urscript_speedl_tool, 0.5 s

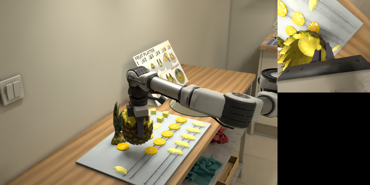R -18 584 989, -1 100 -1, 20 -1 -98, 15. Base. Camera 718, -2 39 92, 100 4 0

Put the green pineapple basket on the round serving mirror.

speedl(in_tool([0.173, -0.132, 0.003, 0.00, 0.00, 0.16]), a=5)
rq_move(229)
set_base([0.000, 0.000, 0.000])
